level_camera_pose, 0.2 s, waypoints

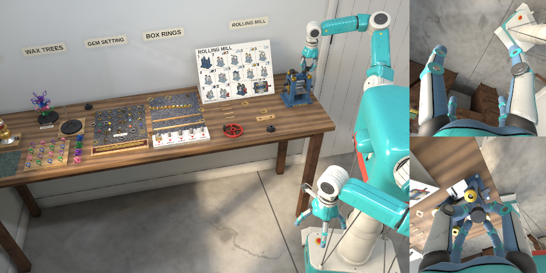R 492 1052 1680, 0 100 2, 45 2 -89, 33, tips 0 -23 123, 23 0 123, 0 23 123, -24 0 123. L 324 1025 692, -1 100 0, 13 0 99, 126, tips 0 73 123, 73 0 123, 0 -73 123, -73 0 123. Base. Camera 1252, -3 67 74, 100 5 0
R623763670500600502545502411033t500500500i500500500m500500500r500500500 L581756423499600500513500599126t500500500i500500500m500500500r500500500 B500500500

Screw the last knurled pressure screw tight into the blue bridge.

R623763670500600502581501441034
